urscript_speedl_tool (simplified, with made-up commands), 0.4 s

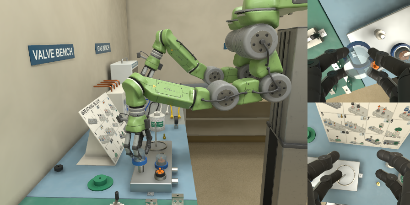R -67 206 1188, -48 88 -2, -5 0 100, 58, tips 18 -37 146, 18 37 146, -18 37 147, -18 -37 147. L -69 400 814, 0 100 0, 49 0 87, 28, tips 19 21 147, 18 -23 147, -18 -24 146, -18 22 146. Base. Camera 1407, -1 25 97, 100 3 0

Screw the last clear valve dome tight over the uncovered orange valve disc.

right: speedl(in_tool([-0.002, -0.002, -0.003, 0.00, 0.01, 0.00]), a=5)
right: rq_move(137)
right: set_thumb([0.000, 0.000, 0.000])
right: set_index([0.000, 0.000, 0.000])
right: set_middle([0.000, 0.000, 0.000])
right: set_ring([0.000, 0.000, 0.000])
left: speedl(in_tool([-0.003, 0.001, -0.001, 0.00, 0.01, 0.00]), a=5)
left: rq_move(228)
left: set_thumb([0.000, 0.000, 0.000])
left: set_index([0.000, 0.000, 0.000])
left: set_middle([0.000, 0.000, 0.000])
left: set_ring([0.000, 0.000, 0.000])
set_base([-0.096, 0.014, 0.002])
